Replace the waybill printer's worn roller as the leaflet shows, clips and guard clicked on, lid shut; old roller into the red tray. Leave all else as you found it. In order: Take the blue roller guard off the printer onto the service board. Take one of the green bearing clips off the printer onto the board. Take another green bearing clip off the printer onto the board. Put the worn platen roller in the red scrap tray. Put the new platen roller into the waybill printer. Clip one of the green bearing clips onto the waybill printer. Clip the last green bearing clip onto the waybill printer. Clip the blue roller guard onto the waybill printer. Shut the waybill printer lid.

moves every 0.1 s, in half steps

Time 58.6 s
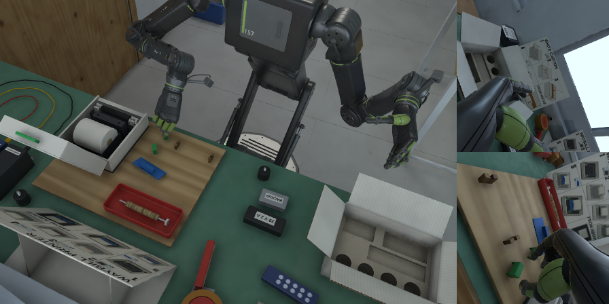C552 R462735453462593501502502400023t515521624i515573625m506544574r490541566l478539560e435708537 L605674395411499455458465584096t515512623i521394624m504394625r487393622l472396602e627732477

R501516502
R501530502500502500500t500505500i500495500
R501532502
R501526502t500505500e501502509
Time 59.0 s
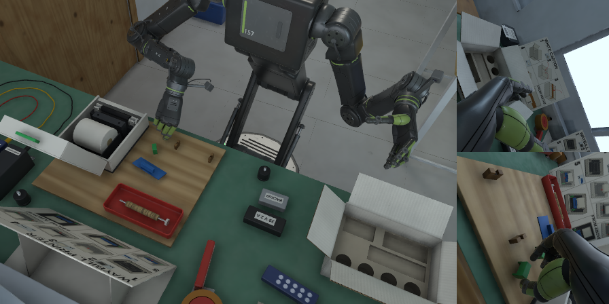C552 R462740453462593501501502400018t515524624i515570625m506544574r490541566l478539560e436710539 L605674395411499455458465584096t515512623i521394624m504394625r487393622l472396602e627732477

R501514502t500505500i500495500
Rt500504500i500495500
Rt500504500i500495500
Rt500503499i500497499
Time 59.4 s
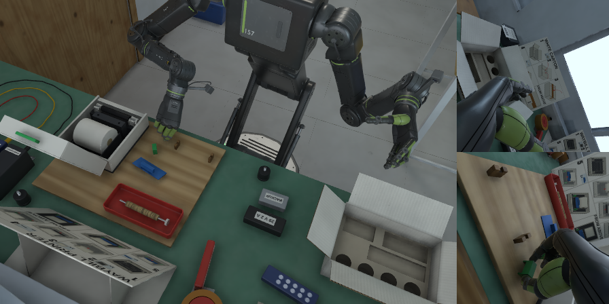C552 R462742453462593501502502400012t515528625i515567626m506544574r490541566l478539560e436709539 L605674395411499455458465584096t515512623i521394624m504394625r487393622l472396602e626732477

Rt501509497i502491497m500500498r500500498l501500498
Rt502515495i503485495m500500497r500500497
Rt502517495i503484495l501500497
Rm500500497r500500497
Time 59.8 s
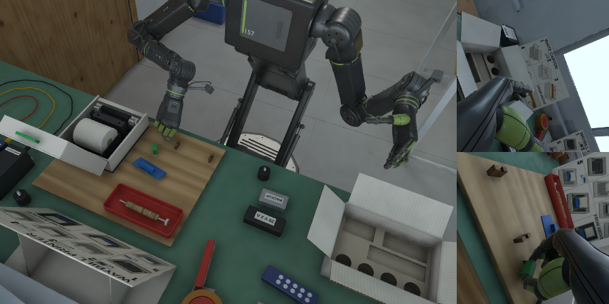C552 R462742453462593501502502400010t515529624i516566625m506544571r490541563l479539557e436709539 L605674395411499455458465584096t515512623i521394624m504394625r487393622l472396602e626732477

R498494501m500500497r500500497l500500498
R498476501m500500497l500500498
R498454501m500500497r500500497l500500498
R500430500
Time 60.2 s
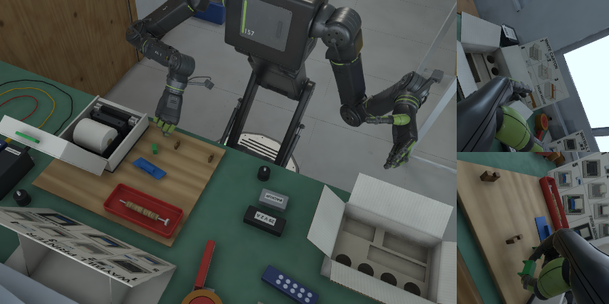C552 R462735453462593501501502400010t515529624i516566625m506544567r490540560l479540555e435708538 L605674396411499455458465584096t515512623i521394624m504394625r487393622l472396602e626732477

R494416502m500500497r500501497l500501498
R475414509499504498500
R449426516498510494500m500500497r500501498l500501498
R424456526498516489500
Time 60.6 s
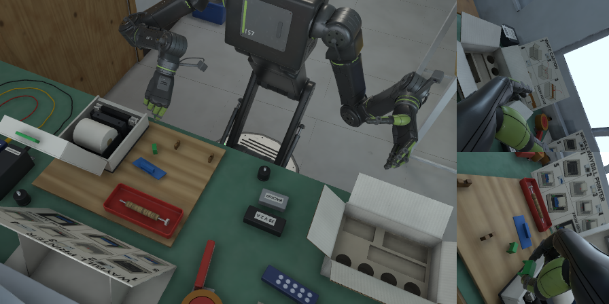C552 R454718455465594502497500400010t515529624i516566625m506544564r490541557l478541552e431701536 L605674395411499455458465584096t515512623i521394624m504394625r487393622l472396602e626732477

R406482532499520487500m500501498r499501498l500501498
R399496535499520487500
R397498533497520488500
R401498531497522488500
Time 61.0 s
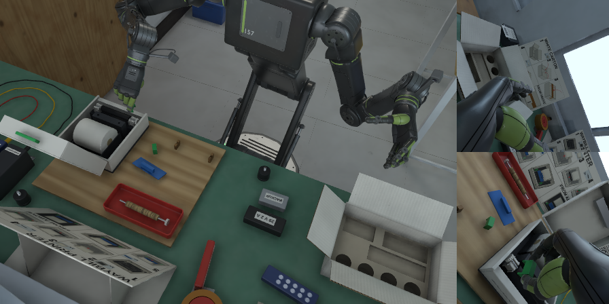C552 R433718463476597505481500402011t515529624i516566625m506545563r490542556l478542551e426692553 L605674396411499455458465584096t515512623i521394624m504394625r487393622l472396602e626732477

R402498532497522488500
R400498534497520488500
R402498532497520488500
R411506529498520489500
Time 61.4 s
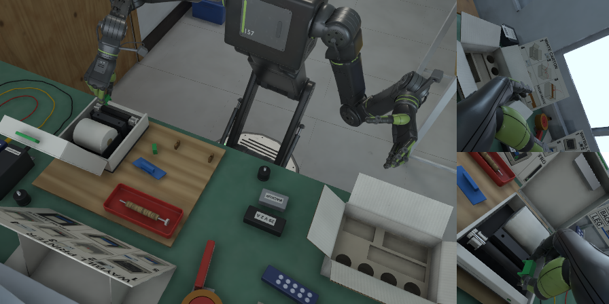C552 R411718470486599506466501406011t515529624i516566625m506545563r490542556l478542551e425684564 L605674396411499455458465584096t515512623i521394624m504394625r487393622l472396602e626732477

R424514526499516491500
R455526515500508496500e500486514
R486530504e501496509
R503520501
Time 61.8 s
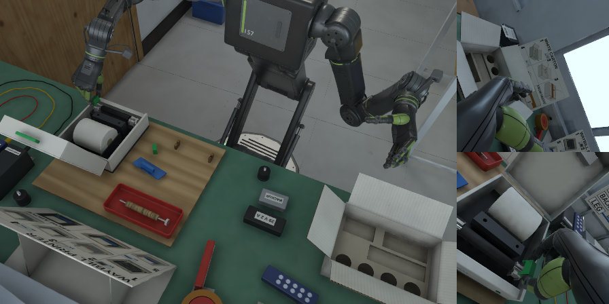C552 R403724472490599506461502408011t515529624i516566625m506545563r490542556l478542551e425681568 L605674396411499455458465584096t515512623i521394624m504394625r487393622l472396602e627732477

R504506500
hold
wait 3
Rt503516496r500501500
R503498501
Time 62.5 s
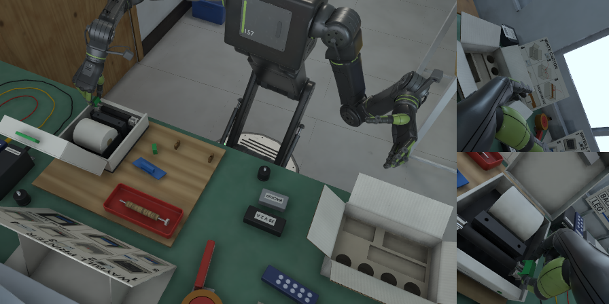C552 R403724472490599506461502408011t515529624i516566625m506545563r490542556l478542551e426681568 L605674396411499455458465584096t515512623i521394624m504394625r487393622l472396602e626732477

hold
hold
R500500500503502501500
R500502500505502504500
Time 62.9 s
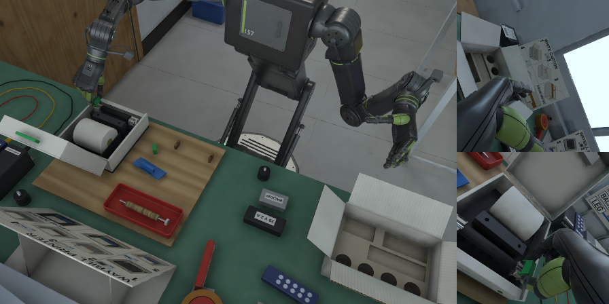C552 R404724472490599507460502408011t517529624i516566625m506545563r490543556l478542551e426682567 L605674396411499455458465584096t515512623i521394624m504394625r487393622l472396602e626732477

R501504502
R501504502
R500506500
R500506500
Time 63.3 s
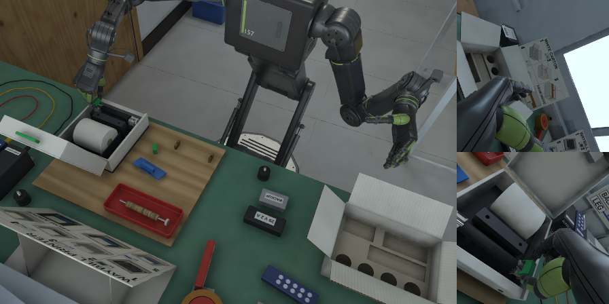C552 R403726473488599508460503408011t517529624i516566625m506545563r490543556l478542551e426682567 L605674396411499455458465584096t515512623i521394624m504394625r487393622l472396602e626732477

R498504501
R497502502502500503500
R503502501507500515500
R508502497512500526500
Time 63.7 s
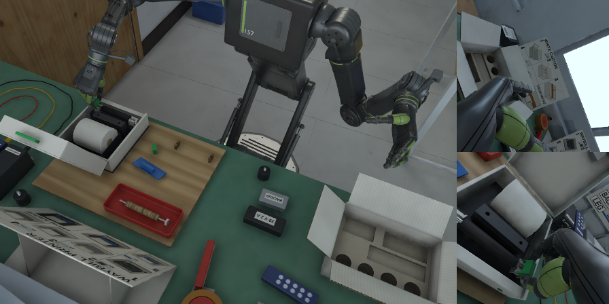C552 R403727473484598511460503408011t517529624i516566625m506545563r490543556l478542551e426683566 L605674396411499455458465584096t515512623i521394624m504394625r487393622l472396602e626732477

R509504496512500530500
R511504495511500528500
R506502498509500518500
hold
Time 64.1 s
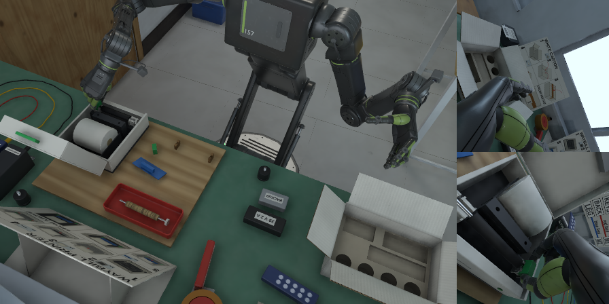C552 R404727472466592519459503409011t517529624i516566625m506545563r490543556l478542551e426688562 L605674396411499455458465584096t515512623i521394624m504394625r487393622l472396602e626732477

hold
hold
R503504501t501520493i502481494
R504510500t503532486i505469486m500500501r500500501l500500501
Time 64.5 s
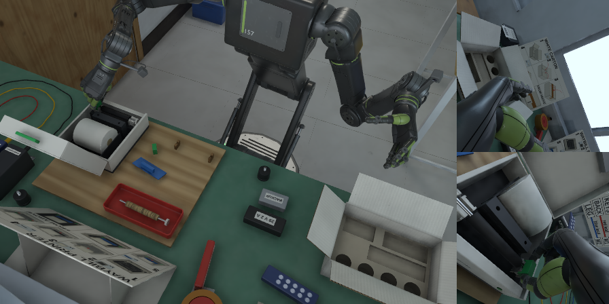C552 R404728472465592519459503409011t517529624i516565625m506545563r490543556l478542551e426688562 L605674396411499455458465584096t515512623i521394624m504394625r487393622l472396602e626732477

R504518500t504538481i507463482
R503524501t505539481i508462481m500501500
R501530502m500500499r500500499l501500499
R501534502
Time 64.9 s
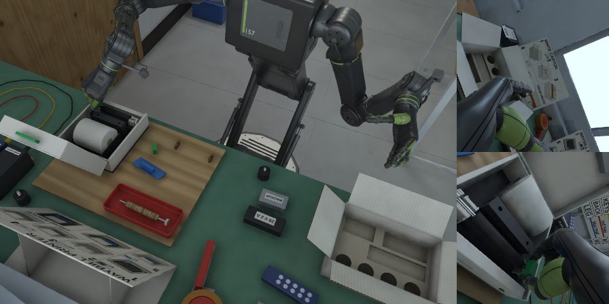C552 R405728472464592518459502409009t514531624i515565625m506545563r490543557l478542552e426688562 L605674396411499455458465584096t515512623i521394624m504394625r487393622l472396602e626732477

Rt506538481
R498530501
R498518501
R498506501
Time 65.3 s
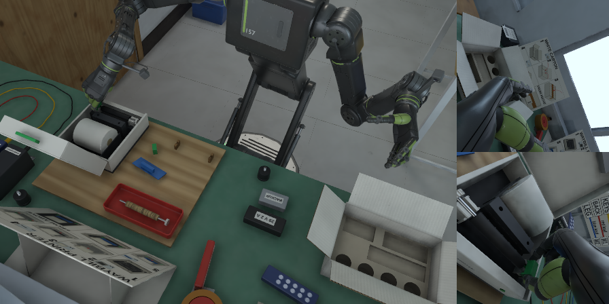C552 R405729472464592518459502409009t513531623i515566625m507545562r490543556l478542551e426689562 L606674396411499455458465584096t515512623i521394624m504394625r487393622l472396602e626732477

R498498501
R498492501
R500490500
hold
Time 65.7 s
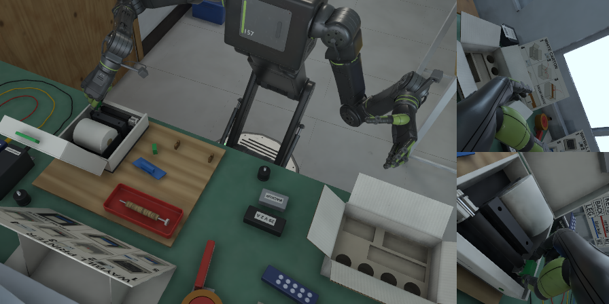C552 R405728472466592519459504409010t515530624i515565625m507545562r490543556l478542551e426688562 L605674396411499455458465584096t515512623i521394624m504394625r487393622l472396602e627732477

hold
R501494502t502521493i504479493
Rt500501500i500500501
Rt500498500i500502500
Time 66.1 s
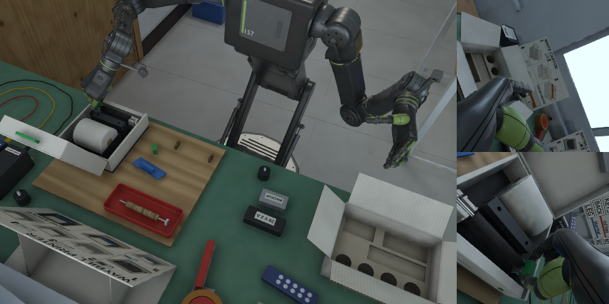C552 R404728472465592519459503409012t515529624i516567626m506545562r490543556l478542551e426688562 L605674396411499455458465584096t515512623i521394624m504394625r487393622l472396602e627732477

Rt499496500i499504500
Rt500491499i500507499m500499503r500499502l500499501
R502500499500500500500t500492500i500508500m500499507r500497503l500498505
R502500499t500495500i500503500m500498507r500498506l500499504
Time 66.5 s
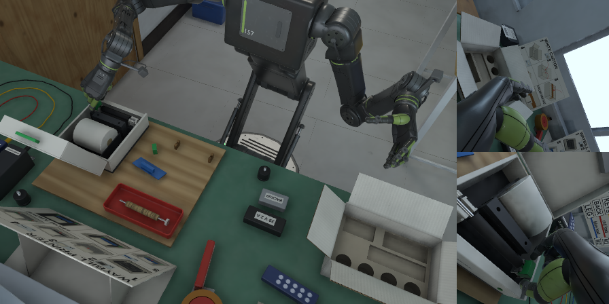C552 R404727472465592519459503409023t515521624i515574625m507543567r490540558l478540553e426688562 L605674396411499455458465584096t515512623i521394624m504394625r487393622l472396602e626732477

R501496502i500499500m500499507r500499504l501498504
R501476502m500500505r500500503l501499504
R507456496500498500500t500501500i500499500m500501504r500500502l501499504
R534458478500488500500r500500502l500501503
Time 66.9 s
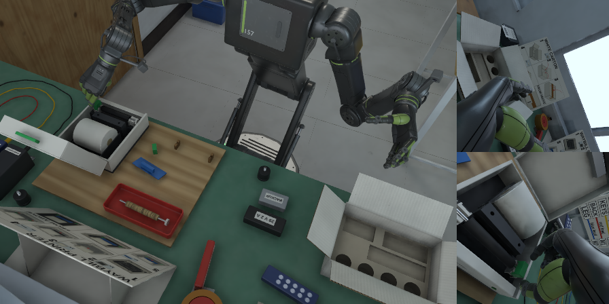C552 R406721471465592518461503408022t515521624i515573625m507543573r490540563l479539558e425687561 L605674396411499455458465584096t515512623i521394624m504394625r487393622l472396602e626732477

R564474459499478498500r500500502l500500502
R581490448499472498500r500500502l500500501
R587496444500470500500r500500502
R591498441500468500500r500500502
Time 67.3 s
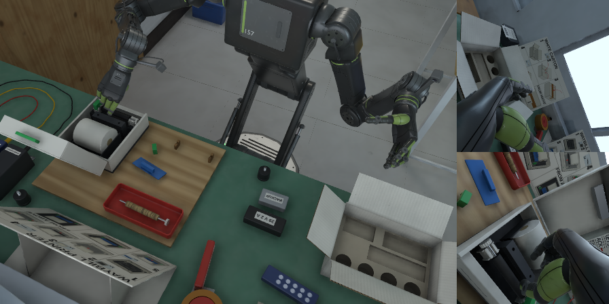C552 R424719459462592510482503402022t515521624i515573625m507544574r490540565l479539559e426692551 L605674396411499455458465584096t515512623i521394624m504394625r487393622l472396602e626732477

R590498440497468499500
R588500441498468497500
R589500442498468497500
R587502444499468498500
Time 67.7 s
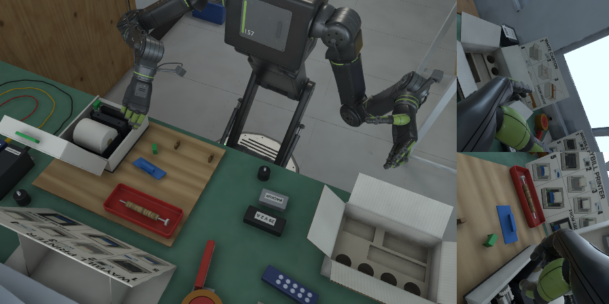C552 R443720445462593500506502400022t515521624i515573625m507544574r490540566l479539559e429699537 L605674395411499455458465584096t515512623i521394624m504394625r487393622l472396602e626732477

R582508447497470499500
R559538462497480499500
R535566480499488498500
R514568496
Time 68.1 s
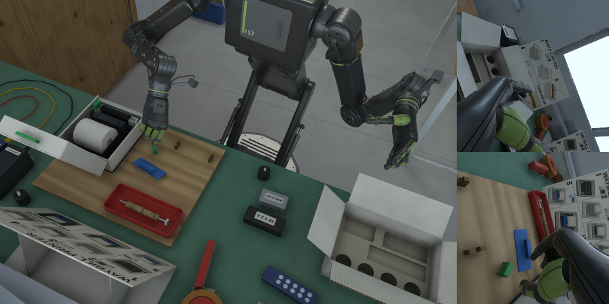C552 R455730437463593495520502402022t515521624i515573625m507544574r490540566l479539559e434705529 L605674395411499455458465584096t515512623i521394624m504394625r487393622l472396602e626732477

R502554503
R499528503
hold
hold
hold
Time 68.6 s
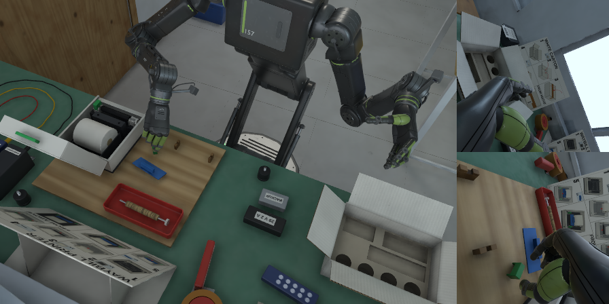C552 R455735437463593494520502402022t515521624i515573625m507544574r490540566l479539559e436707531 L605674395411499455458465584096t515512623i521394624m504394625r487393622l472396602e626732477

hold
hold
R498498504
hold
hold
R498498501
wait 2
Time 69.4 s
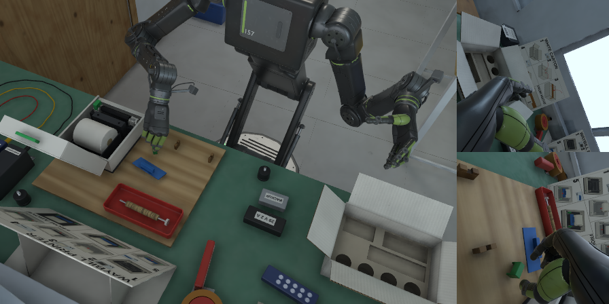C552 R454735438463593494520502402022t515521624i515573625m507544574r490540566l479539559e436707531 L605674395411499455458465584096t515512623i521394624m504394625r487393622l472396602e626732477

R499514503
R499530503500502500500t500504500i500496500
R499532503
R501524502i500496500e502504503
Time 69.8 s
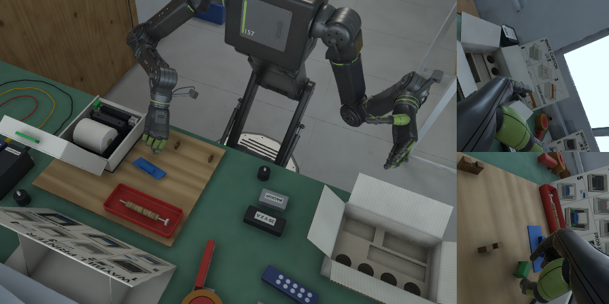C552 R454740438463593494519502402018t515524624i515570625m507544574r490540566l479539559e437709533 L605674395411499455458465584096t515512623i521394624m504394625r487393622l472396602e626732477

R500514500t500503500i500496500
Rt500503500i500496500
Ri500496500
Rt500503500i500496500
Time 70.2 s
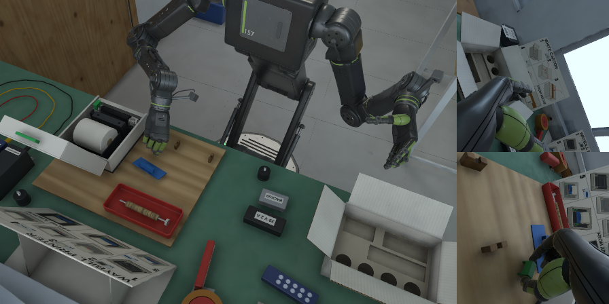C552 R454742438463593494519502402014t515526624i515567625m507544574r490540566l479539559e437709533 L605674395411499455458465584096t515512623i521394624m504394625r487393622l472396602e627732477

Rt500501500i500498500
Rt501508498i501492498m500500498r500501498l500500499
Rt501514496i502486495m500500497r500500497l501500497
Rt501516496i502484495m500500497
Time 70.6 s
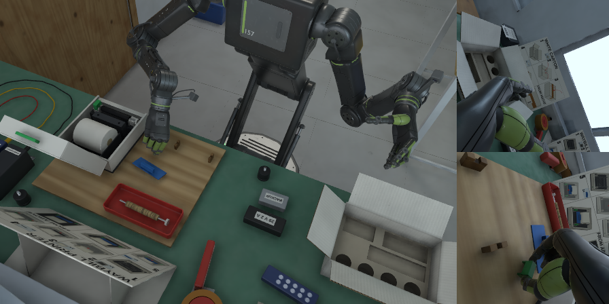C552 R454742438463593494519502402011t515528624i515565625m507544572r490540564l479539558e437709533 L605674395411499455458465584096t515512623i521394624m504394625r487393622l472396602e627732477

R499496503t501516496i502484495m500500497r500500497l501501497
R499476503m500500497r500500497l501501497
R498452501m500500497
R500430500m500500497r500500497l500500498
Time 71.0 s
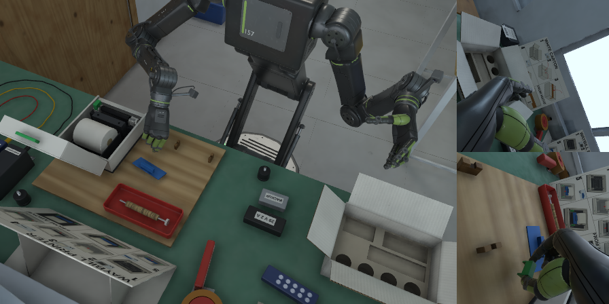C552 R454737438463593494519502402011t515528624i515564625m507544569r490540561l479540555e436707532 L605674395411499455458465584096t515512623i521394624m504394625r487393622l472396602e627732477

R499416503
R492422510500502500500m500500497r500501497l500500498
R482440516501506497500
R476460522500516493500m500500497l500501498
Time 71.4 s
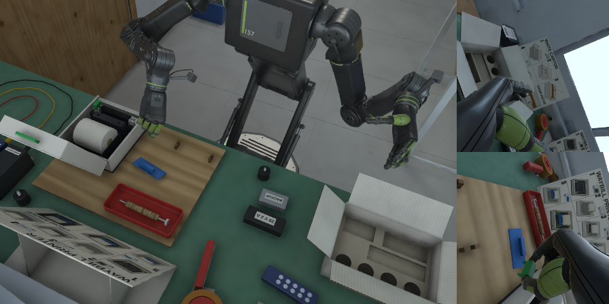C552 R453721439464593495517501401011t515528624i515564625m507544565r491541558l479540553e432702529 L605674395411499455458465584096t515512623i521394624m504394625r487393622l472396602e627732477

R474474526499526487500m500501498r499501498
R468486532499530484500
R463492536499532484500
R460496538497532485500m500501499r500502499l500501499
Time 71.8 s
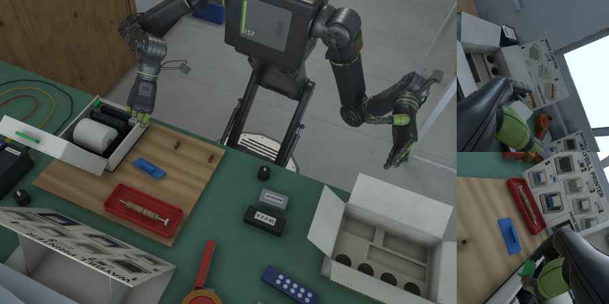C552 R446718446474597501495499400011t515528624i515564625m507545563r490542556l478541551e431700535 L605674395411499455458465584096t515512623i521394624m504394625r487393622l472396602e627732477

R461498539497532485500
R461498539499532484500
R460500538500532486500
R465506534499528487500
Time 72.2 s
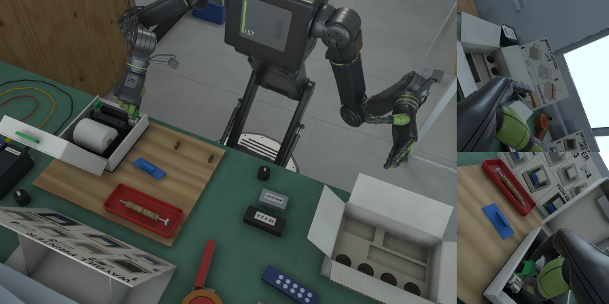C552 R438718454486599504472500404012t515528624i515564625m507546563r490543556l478542550e429699544 L605674396411499455458465584096t515512623i521394624m504394625r487393622l472396602e627732477

R472514527500522488500
R485524517501512494500
R494530506
R501522502500502500500
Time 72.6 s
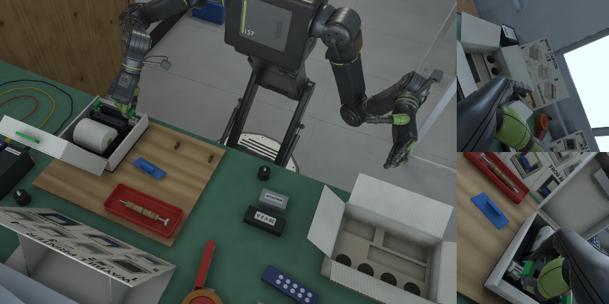C552 R434723458492600505462501408012t515528624i515564625m507546563r490543556l478542550e429699549 L605674396411499455458465584096t515512623i521394624m504394625r487393622l472396602e627732477

hold
hold
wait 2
R500498500
R502498499
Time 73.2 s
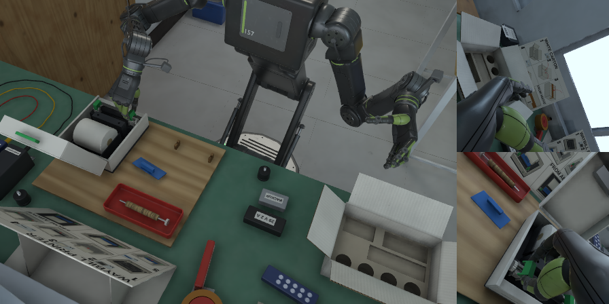C552 R434724458492600505461501408012t515528624i515564625m507546563r490543556l478542550e430700550 L605674396411499455458465584096t515512623i521394624m504394625r487393622l472396602e627732477

hold
hold
hold
R500500500501502502500
R501502502502504503500
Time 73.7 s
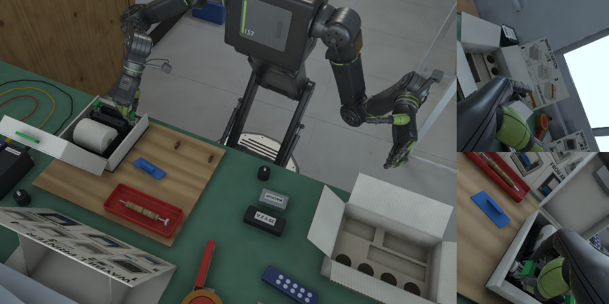C552 R435724458491599505460502408012t515528624i515564625m507546563r490543556l478542550e430700549 L605674396411499455458465584096t515512623i521394624m504394625r487393622l472396602e627732477

R501504502
R501506502
R499508503
R498508501
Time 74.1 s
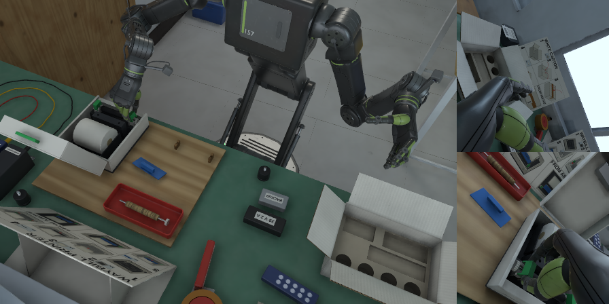C552 R434726458491599506459502409012t515528624i515564625m507546563r490543556l478542550e430701549 L605674396411499455458465584096t515512623i521394624m504394625r487393622l472396602e627732477

R497504502
R497502502500500504500
R501500502505500516500
R508502497512500526500
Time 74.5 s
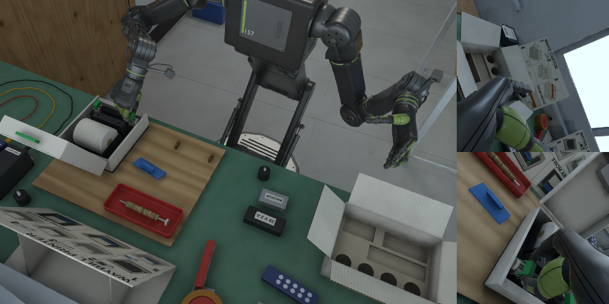C552 R434727458483598509459501409012t515528624i515564625m507546563r490543556l478542550e430701548 L605674396411499455458465584096t515512623i521394624m504394625r487393622l472396602e627732477

R509504496514500529500
R509504496511500528500
R504502500507500519500t500516495
hold
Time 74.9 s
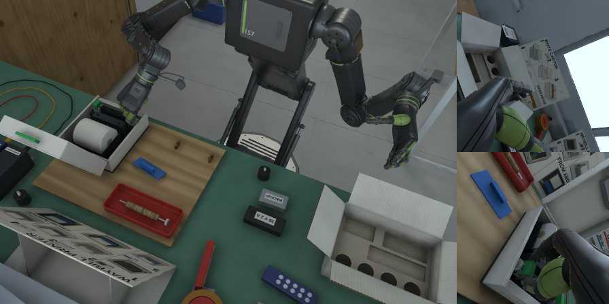C552 R435727458467593516459501409012t515528624i515564625m507546563r490543556l478542550e432703541 L605674395411499455458465584096t515512623i521394624m504394625r487393622l472396602e627732477

hold
hold
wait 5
R499506503t502526490i505475490m500499501r500500501l500500501
R501512502t503538483i507464482
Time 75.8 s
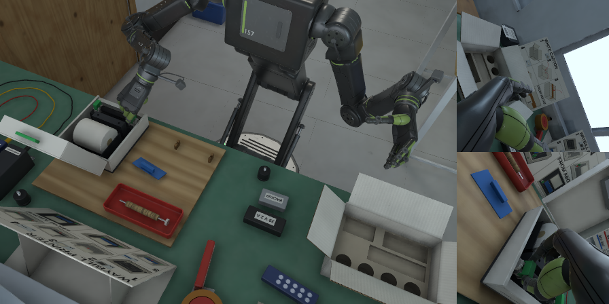C552 R435728458467593516459501409011t515529624i517565625m507545563r490543556l478542551e432703541 L605674395411499455458465584096t515512623i521394624m504394625r487393622l472396602e627732477

R501518502t504538482i506463481
R503528501i503463480
R500532500t506537482m500500499r500500499
R498536501
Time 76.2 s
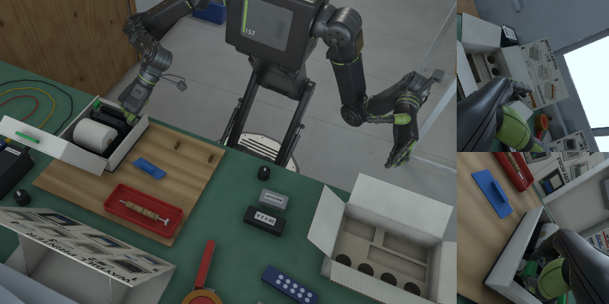C552 R436729458466593515458499409010t512529623i515564625m507545563r490543556l478542551e432704541 L606674396411499455459465584096t515512623i521394624m504394625r487393622l472396602e627732477

R497534502
R497528502
R497514502
R497500502
